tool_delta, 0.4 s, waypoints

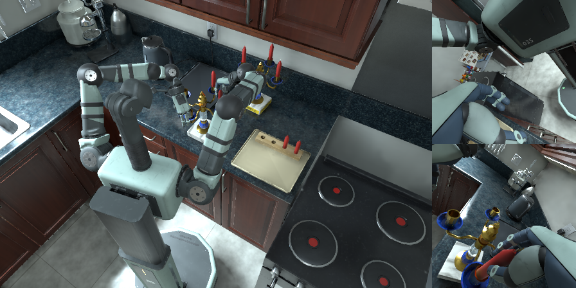R 6 904 982, -18 98 -11, -59 -1 81, 12, tips 13 25 104, 20 49 105, 5 51 105, -9 36 47. L -157 938 876, 1 100 0, -47 0 88, 44, tips 13 -11 105, 20 -68 105, 5 -67 105, -8 -34 55. Base. Camera 1212, -1 78 62, 100 1 0

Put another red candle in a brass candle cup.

R499500509500500500488t502514496i498493497m500494497r500500500 L500500500500500500501t500500500i500500500m500499500r500500500 B500500500
